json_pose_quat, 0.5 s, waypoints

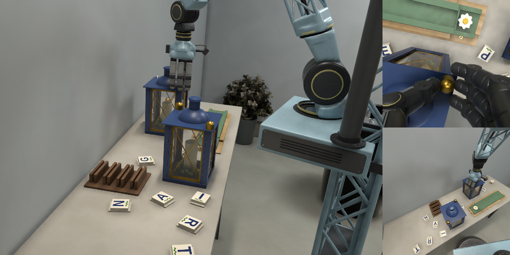R 610 -51 234, 0 0 -100, -46 89 0, 21, tips 0 -21 175, 30 15 176, 0 23 178, -30 16 176. Camera -131 1209 651, 44 -81 -38, -86 -50 7
{"arm": {"position": [0.610, -0.051, 0.234], "rotation": [0.000, 0.236, -0.972, 0.000], "gripper": 0.021, "thumb": [0.000, -0.021, 0.175], "index": [0.030, 0.015, 0.176], "middle": [0.000, 0.023, 0.178], "ring": [-0.030, 0.016, 0.176]}}

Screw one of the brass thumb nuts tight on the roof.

{"arm": {"position": [0.609, -0.050, 0.234], "rotation": [0.000, -0.176, -0.984, -0.001], "gripper": 0.006, "thumb": [0.000, -0.019, 0.174], "index": [0.030, 0.017, 0.177], "middle": [0.000, 0.017, 0.177], "ring": [-0.030, 0.018, 0.177]}}
